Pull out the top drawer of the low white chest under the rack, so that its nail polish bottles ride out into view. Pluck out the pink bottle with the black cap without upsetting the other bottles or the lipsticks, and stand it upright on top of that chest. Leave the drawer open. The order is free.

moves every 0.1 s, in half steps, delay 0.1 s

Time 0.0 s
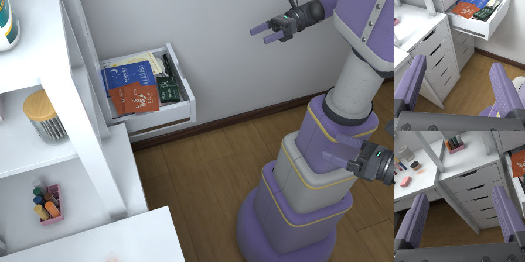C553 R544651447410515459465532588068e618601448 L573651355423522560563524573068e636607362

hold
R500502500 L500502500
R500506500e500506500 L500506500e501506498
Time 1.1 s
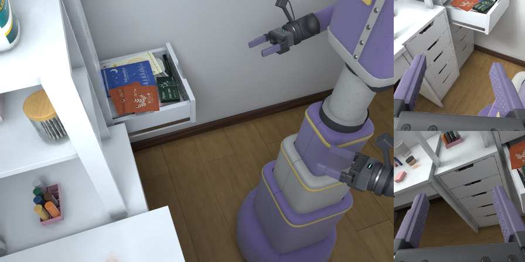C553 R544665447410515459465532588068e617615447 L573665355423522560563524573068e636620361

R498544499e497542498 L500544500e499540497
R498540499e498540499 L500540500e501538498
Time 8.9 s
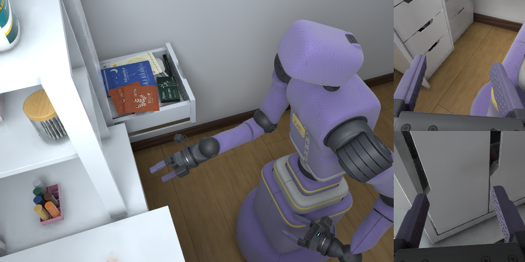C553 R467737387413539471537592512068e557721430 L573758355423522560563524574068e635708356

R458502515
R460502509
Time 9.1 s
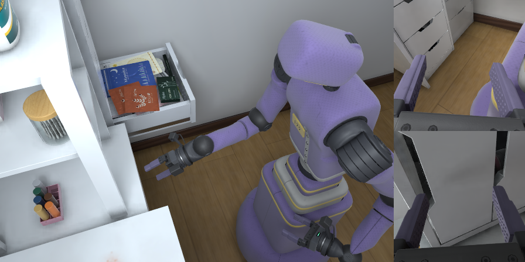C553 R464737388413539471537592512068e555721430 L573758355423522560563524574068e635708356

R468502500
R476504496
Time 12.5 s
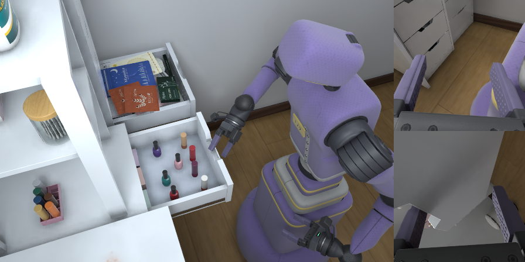C553 R518739409453555431558578523068e577696482 L573758355423522560564524574068e635709356

R491440506517480504500e455460528
R483434500517472507493e431446531
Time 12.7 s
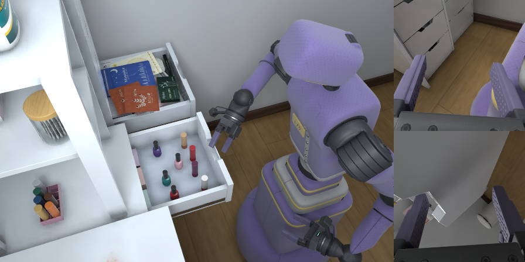C553 R518734410455558432556578529065e575694483 L573758355423522560564524573068e635709356

R479436495519468508500
R476440493518468510497
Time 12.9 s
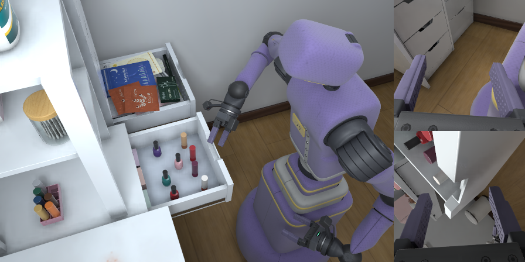C553 R515726410463563431548576544061e563685488 L573758355423522560563524574068e635709356

R476452493519470511500
R476464493521474512496e422412498
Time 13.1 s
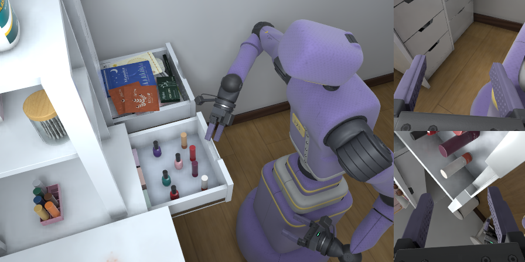C553 R512721409468565431541575552058e558680488 L573758355423522560563524574068e635709356

R476474496523476513500e415384479
R477484494523476513496e420390465
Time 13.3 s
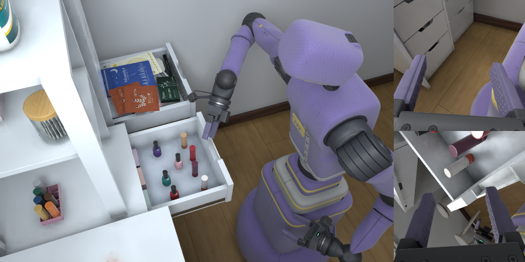C553 R509718409471570434532572562054e549671488 L573758355423522560563524574068e635708356

R478492493524478514500e437418458
R481498492526480515497e448444455
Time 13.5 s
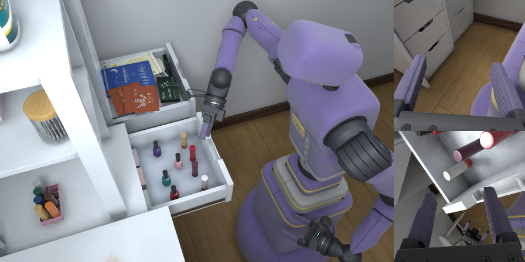C553 R507717408474574438523567571050e541658484 L573758355423522560563524574068e635709356

R478502493528480516500e454456454
R477506494528480516496e457464452
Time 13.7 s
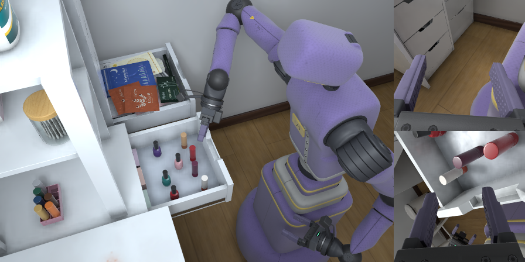C553 R504717407474579444514560579047e535652480 L573758355423522560563524574068e635708356

R477510494529482515500e461472454
R476514496528482516497e464480454
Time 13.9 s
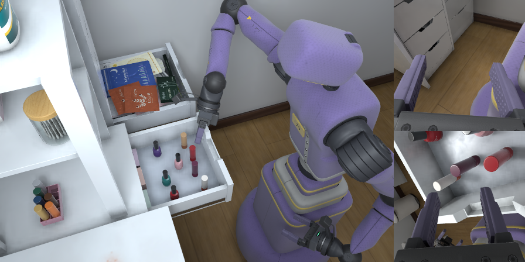C553 R501718406473583451504552585043e530647474 L573758355423522560563524574068e635708356

R477514494528482516500e466482453
R479514495529484517496e469482450
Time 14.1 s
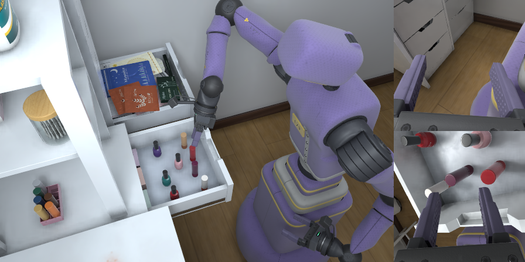C553 R499720406471586458495542590040e526645469 L573758355423522560563524574068e635708356

R477514494529484517500e469486446
R477512494528484516497e472492448
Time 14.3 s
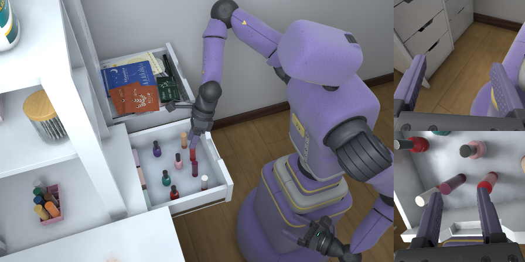C553 R496722405468588466486531594036e523643464 L573758355423522560563524574068e635708357

R476512496528482516500e477500458
R476512496528482516500e479514467
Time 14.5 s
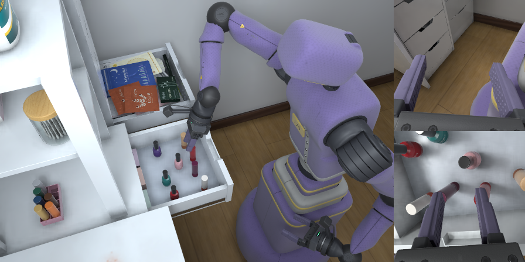C553 R493723404464589473478520596033e520642458 L573758355423522560563524574068e635708356

R481510497524486514500e482520473
R485508497521488512500e486516478
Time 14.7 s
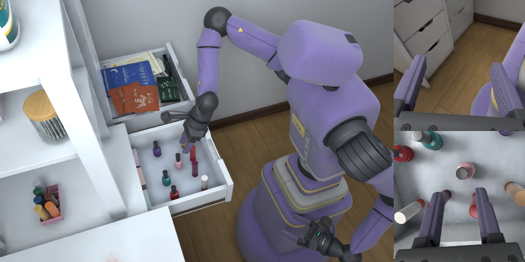C553 R490725404460590482470506595033e517645453 L573758355423522560563524574068e635708356

R492504497512494508500e491514489
R498500499503498502497
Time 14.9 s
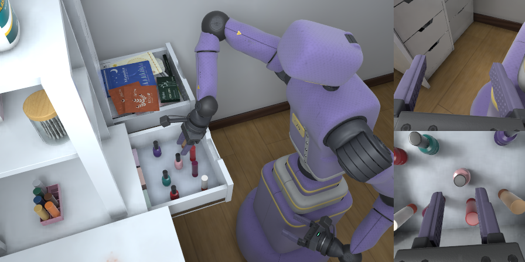C553 R489726403458589485467501594033e516645452 L573758355423522560563524574068e635708356

hold
hold
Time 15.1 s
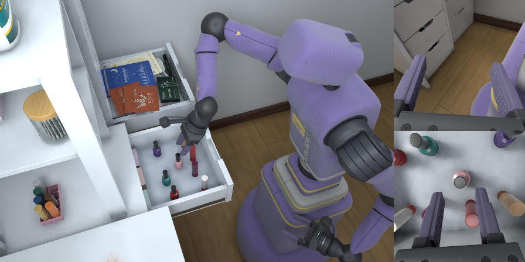C553 R488726403457589485467500594033e516646452 L573758355423522560563524574068e635708356

hold
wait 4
R504498501
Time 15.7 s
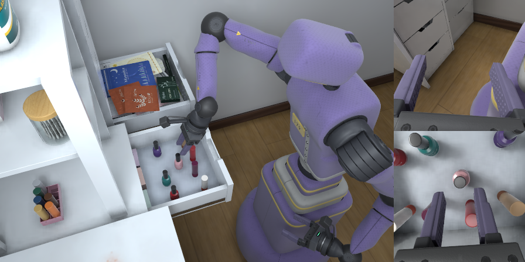C553 R488726403458589485467500594030e516646452 L573758355423522560563524574068e635708356

hold
R503498502
